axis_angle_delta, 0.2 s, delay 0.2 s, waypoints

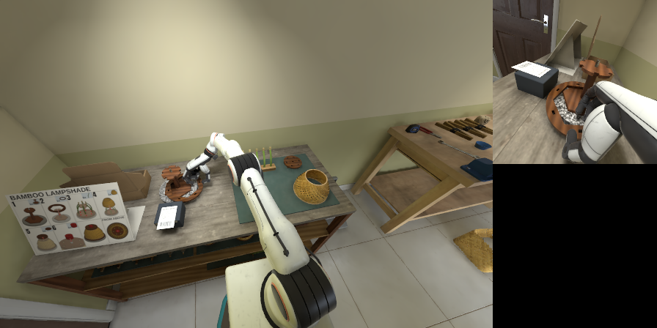R 678 306 42, -36 8 -93, 7 100 6, 25, tips 24 35 155, 24 100 156, 9 62 106, -14 57 94, -30 56 84. Base. Camera 23 142 826, 69 -14 -71, -19 -98 0

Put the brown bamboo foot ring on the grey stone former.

position: 0.4 -0.8 -0.2; rotation: 0.23 0.19 0.95 6.3; thumb: 0.0 -0.1 0.1; index: 0.0 -0.1 0.0; middle: 0.0 -0.1 -0.1; ring: 0.0 0.0 0.0; little: 0.0 0.0 0.0
base: 0.0 0.0 0.0
